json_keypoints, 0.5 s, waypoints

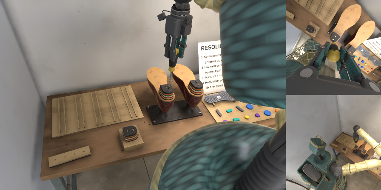R 592 -211 401, -1 0 -100, 21 -98 0, 30. Base. Camera 2 204 822, 66 -32 -67, -41 -91 3
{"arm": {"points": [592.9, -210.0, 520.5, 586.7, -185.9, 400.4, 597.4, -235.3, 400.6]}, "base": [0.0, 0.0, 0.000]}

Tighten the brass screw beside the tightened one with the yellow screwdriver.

{"arm": {"points": [592.2, -212.5, 512.5, 594.7, -203.0, 392.5, 587.7, -221.9, 392.5]}, "base": [0.6, 0.1, 0.000]}
